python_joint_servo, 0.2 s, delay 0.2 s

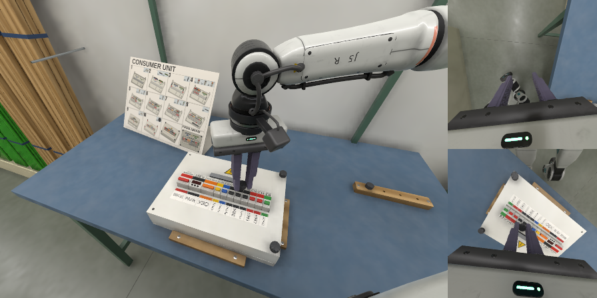R joints 118 39 -109 116 -71 81 -100, 386 -146 132, 0 -1 -100, 14 99 -1, 18. L joints 106 77 -87 119 102 -104 -69, 360 353 163, 0 0 -100, 92 -38 0, 55. Torso joints 347. Base. Camera 150 -25 473, 71 -23 -67, -30 -95 0
right.servo_j([2.058, 0.678, -1.898, 2.023, -1.233, 1.414, -1.748])
right.gripper.move(0.018)
left.servo_j([1.844, 1.340, -1.525, 2.076, 1.778, -1.812, -1.201])
left.gripper.move(0.055)
torso.move(0.347)
base.move(0.000, 0.000, 0.000)

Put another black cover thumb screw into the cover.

right.servo_j([1.955, 0.370, -1.787, 1.799, -1.235, 1.430, -2.102])
right.gripper.move(0.000)
left.servo_j([1.843, 1.341, -1.525, 2.075, 1.779, -1.811, -1.203])
